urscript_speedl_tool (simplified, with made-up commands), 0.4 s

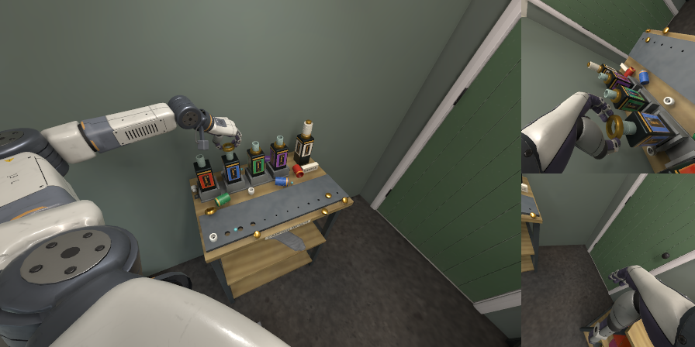R 587 374 -4, 0 100 0, 53 0 85, 96, tips 15 -12 123, 21 106 124, 4 106 125, -13 107 122, -28 104 102. L -124 410 582, -9 92 38, -92 7 -38, 39, tips 15 -17 124, 24 -74 125, 6 -70 125, -10 -42 57, -22 -41 51. Base. Head 32 44. Camera 643, 0 69 72, 100 0 0

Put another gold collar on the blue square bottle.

right: speedl(in_tool([0.000, 0.000, 0.000, 0.00, 0.00, 0.00]), a=5)
right: rq_move(0)
right: set_thumb([0.000, 0.000, 0.000])
right: set_index([0.000, 0.000, 0.000])
right: set_middle([0.000, 0.000, 0.000])
right: set_ring([0.000, 0.000, 0.000])
right: set_little([0.000, 0.000, 0.000])
left: speedl(in_tool([0.014, 0.002, 0.033, 0.00, 0.00, 0.00]), a=5)
left: rq_move(190)
left: set_thumb([0.000, 0.000, 0.000])
left: set_index([0.000, 0.000, 0.000])
left: set_middle([0.000, 0.000, 0.000])
left: set_ring([0.000, 0.000, 0.000])
left: set_little([0.000, 0.000, 0.000])
set_base([0.000, 0.000, 0.000])
set_head([0.00, 0.00])
